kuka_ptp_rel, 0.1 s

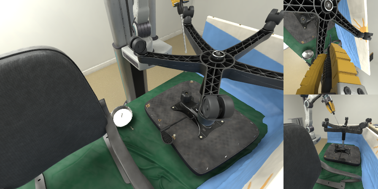R joints 14 5 66 81 -94, 464 -102 1405, 45 -12 -88, 87 -16 47, 16. Torso joints 574. Camera 837 -494 1549, -59 33 -74, 56 82 -9

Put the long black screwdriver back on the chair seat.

PTP_REL {A1 -1.51, A2 -4.30, A3 6.77, A4 -2.46, A5 4.34}
GRIP(4.3)
